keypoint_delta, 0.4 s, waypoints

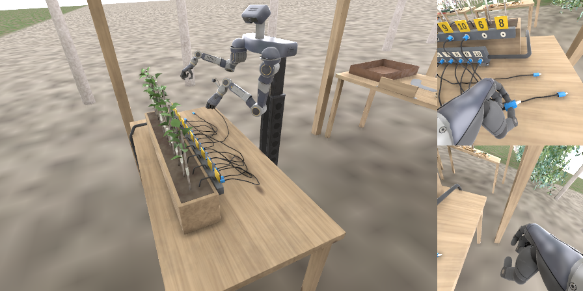R -308 633 2055, 2 96 -29, -100 0 -5, 16, tips 17 25 106, 17 69 107, 7 44 74, -10 40 66, -21 39 60. L -101 743 1685, -25 88 40, 67 -14 73, 3, tips 18 -33 106, 18 -58 107, 7 -44 64, -10 -41 57, -21 -40 52. Base. Camera 854, -3 55 84, 100 5 0

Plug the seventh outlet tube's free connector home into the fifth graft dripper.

R500500500500500501500500501t500500500i500501501m500500500r500500500l500500500 L506462409483496500495497503t502489494i502511495m500499499r499499499l500499499 B500500500
